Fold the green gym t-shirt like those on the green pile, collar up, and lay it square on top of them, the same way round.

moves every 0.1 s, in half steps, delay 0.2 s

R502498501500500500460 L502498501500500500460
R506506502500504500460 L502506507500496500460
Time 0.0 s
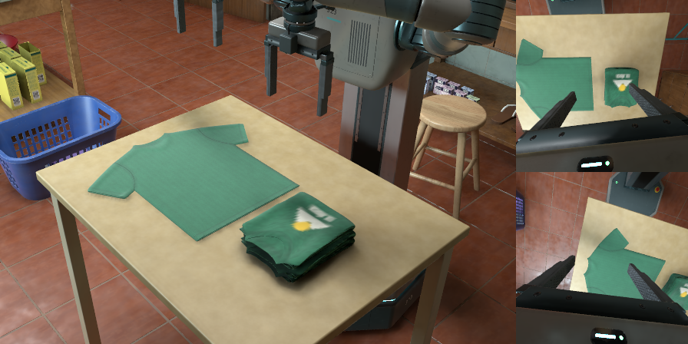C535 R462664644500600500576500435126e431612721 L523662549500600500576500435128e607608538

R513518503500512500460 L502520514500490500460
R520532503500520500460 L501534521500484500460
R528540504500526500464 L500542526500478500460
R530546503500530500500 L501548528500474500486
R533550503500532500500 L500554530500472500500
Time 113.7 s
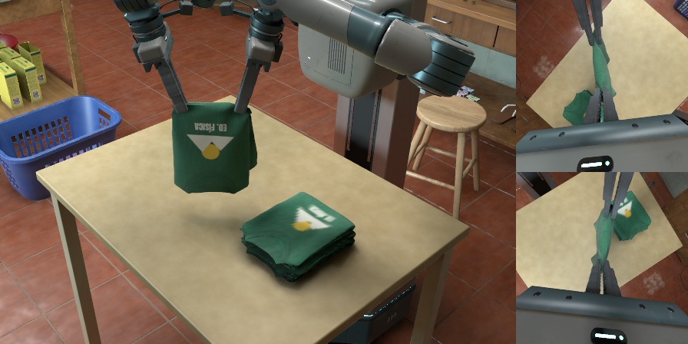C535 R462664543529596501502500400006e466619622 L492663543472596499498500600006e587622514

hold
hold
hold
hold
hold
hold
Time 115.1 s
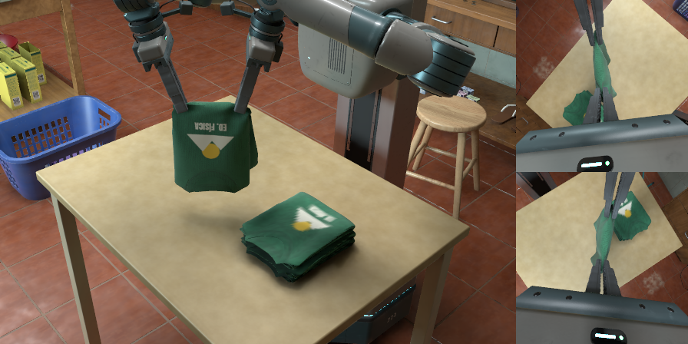C535 R462664543530595500501499400006e465619623 L492663542471596499499500600006e588623514

R509502479489518501500 L503502460489518501500
R510502475487522500500 L505504451487522500500
R510502470484524501500 L507504445486524502500
R512502464483526502500 L508504438483526502500
R514504463483528502500e484490518 L507504435482528504500
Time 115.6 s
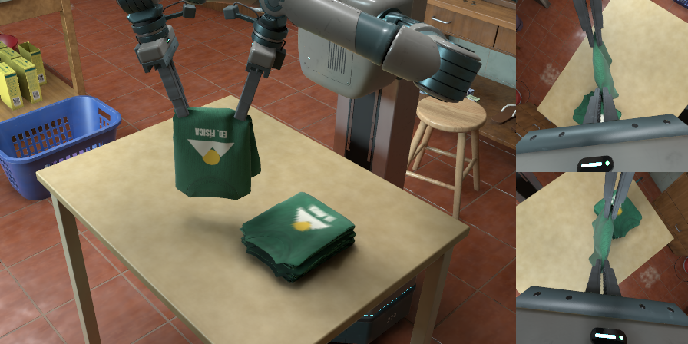C535 R464665537528595489488492401006e460618627 L493664533469595496512508599006e591625512

R516504459483530502500 L508504430482528504500
R517504458482530504500 L509504426484530505500
R517504455482530504500 L509506426484530505500e532518494
R517502455482530507500 L509506423482530507500
R518502453485530506500 L509504426482530507500
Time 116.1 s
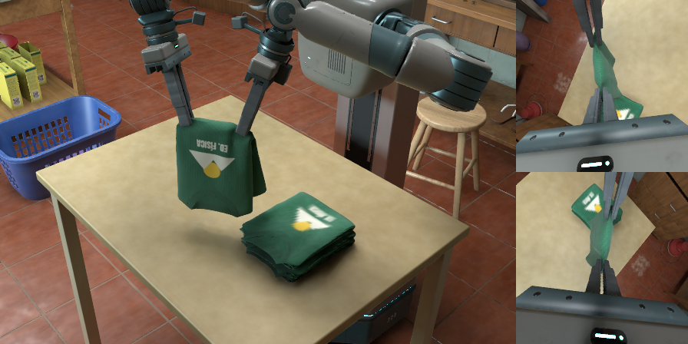C535 R467666528522594473468480407006e457615631 L495666518466594492532519593006e598630511

R521502453485530506500 L512504426485528506500
R521504453485528506500 L512504429485528506500
R523504454485526506500 L512504429487526507500
R521504456487524507500 L511504433487524507500
R525504458490524507500 L513502437490522507500
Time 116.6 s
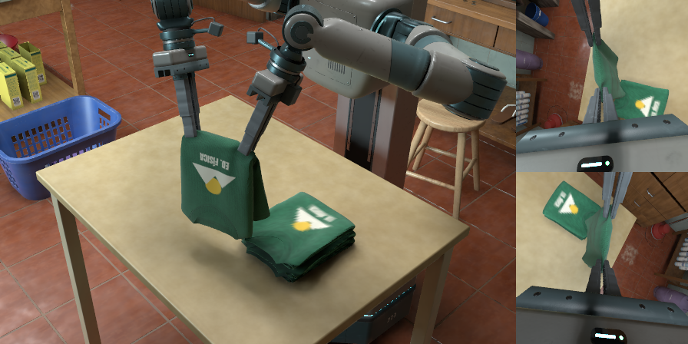C535 R471667517510591460451470418006e460612630 L497668502459591490549530582006e605634510

R525504461491522505497 L514504443491520505500
R524504463491520505500 L513506444491518505500
R522506464491518505500 L512508449492518507500
R521506466494516505500 L511508453494516505500
R522510469494514505500 L513510457494514505500
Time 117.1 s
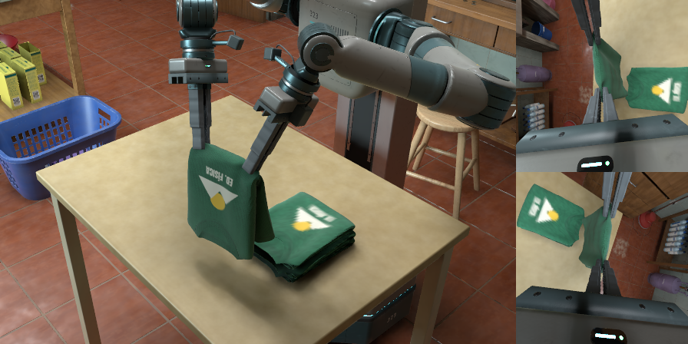C535 R475669509501589454442463427006e467611625 L499669490455589491557537573006e609638510

R522510471495514504500 L512510461494512505500
R520514475495512504500 L512514464495510504500
R520516477496510505500 L510518470495510504500
R517522481496508505500 L510520475495508504500
R517526485496508505500 L509524479495508504500
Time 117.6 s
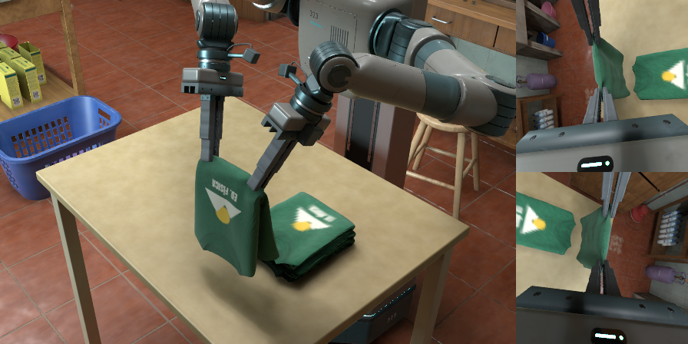C535 R480672502493587451436459435006e475612620 L502672480450587492563542565006e612641509

R513528490495506504500 L508528483
R513530493496506502500 L507530488496504502500
R511532496496504502500 L506532492496504502500
R508534499 L505534496
R506534502498502503500 L506534499498502503500
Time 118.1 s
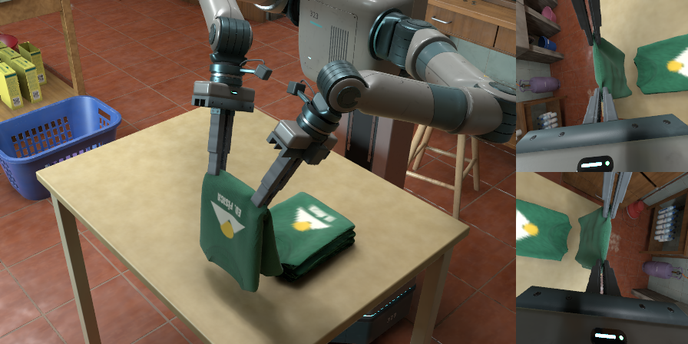C535 R483678499489586450434456439006e478614618 L503678476448585492565545561006e615645509

R505534504e506512492 L505532504498502503500e513512500
R504530505 L504530505
R502524504497500500500 L504524505
R501518506 L502518504
R501512506497500500500 L500512503
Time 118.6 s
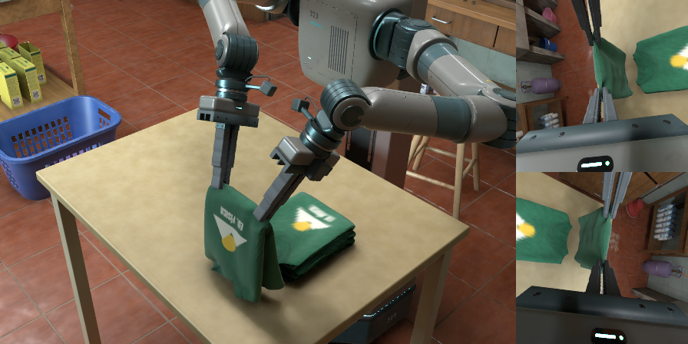C535 R484685498488585449435454440006e478615617 L504685476447584492565547560006e618647510

R499506504 L500506503
hold
hold
hold
hold
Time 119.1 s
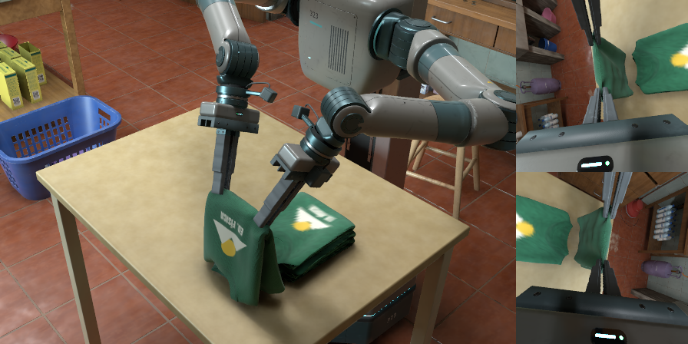C535 R484687499488584448435453440006e477616617 L504687476447584492565547560006e619648510

hold
R500496503
hold
hold
R500496503
